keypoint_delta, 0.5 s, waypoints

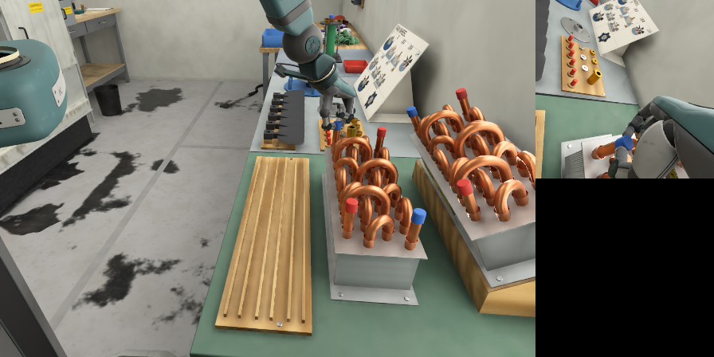R 162 336 745, 7 99 -9, 81 0 58, 6, tips 18 32 106, 18 61 108, 6 45 63. Base. Camera 468, 0 53 85, 100 1 0

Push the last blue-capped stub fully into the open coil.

R500504500494499496502500502t500496501i500503500m500500501 B500500500
